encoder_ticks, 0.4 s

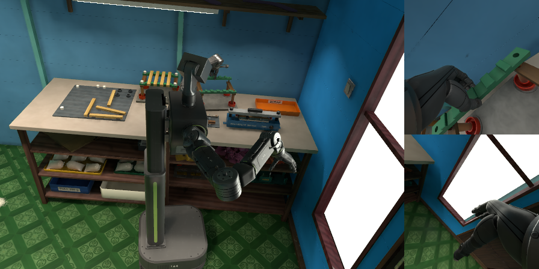R joints 137 79 -121 128 78 -72 50, 451 -300 276, 0 0 -100, 100 0 0, 81, tips 13 -10 103, 18 89 104, 3 90 105, -11 90 102, -24 88 86. L joints 76 83 -73 42 59 -66 52, 354 822 173, 0 -1 -100, -5 -100 1, 23, tips 13 -20 105, 17 -55 105, 3 -55 106, -11 -54 102, -23 -51 92. Torso joints 698. Base. Camera -119 -1239 1184, 16 79 -59, 99 -14 8
3605,2948,675,3503,2938,1224,2619,81,13,-10,103,18,89,104,3,90,105,-11,90,102,-24,88,86,2908,2994,1218,2528,2717,1298,2639,23,13,-20,105,17,-55,105,3,-55,106,-11,-54,102,-23,-51,92,698,0,0,2048

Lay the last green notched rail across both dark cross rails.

3605,2948,675,3503,2938,1224,2619,81,13,-10,103,18,89,104,3,90,105,-11,90,102,-24,88,86,2894,2990,1215,2518,2731,1313,2640,8,12,-30,103,18,-50,104,3,-51,104,-11,-53,102,-23,-51,92,698,0,0,2048
